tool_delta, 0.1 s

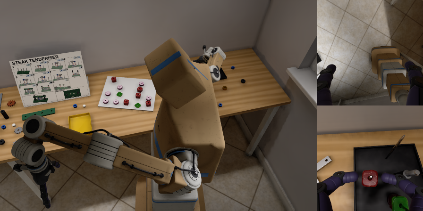R 317 1244 1418, -8 81 58, 99 0 13, 38, tips 0 -28 130, 0 27 131. L -366 916 385, 0 100 0, -2 0 100, 126, tips 0 75 146, 0 -74 147. Base. Camera 1336, 1 77 64, 100 -1 0

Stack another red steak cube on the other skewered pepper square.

R527490468499500501499t500500500i500500500 L500500500500500500500 B500500500
